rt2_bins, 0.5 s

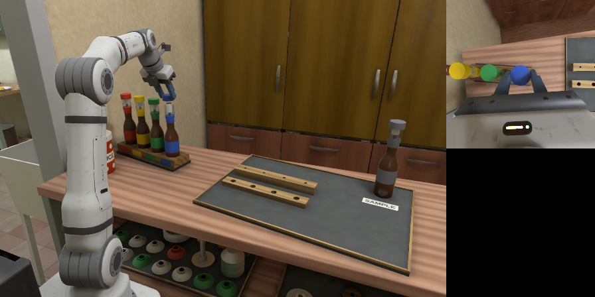R 623 136 1414, 50 -2 -87, -5 -100 -1, 42. Base. Camera -334 -500 1662, 85 37 -38, 39 -92 -1

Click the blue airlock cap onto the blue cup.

0 128 127 123 128 128 128 181 128 128 128
